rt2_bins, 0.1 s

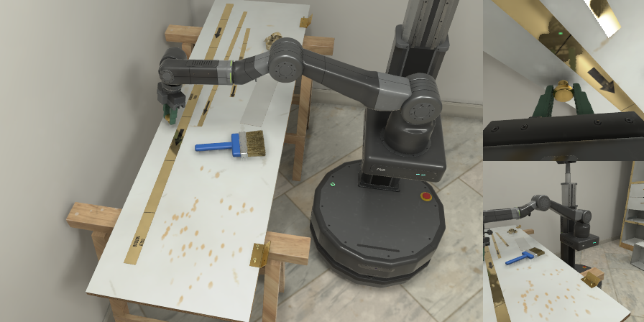R 120 -814 770, 19 -17 -97, 66 76 0, 31. Camera 1179 -291 1876, -62 -16 -76, -20 98 -4

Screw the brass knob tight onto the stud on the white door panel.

0 128 128 126 128 128 128 255
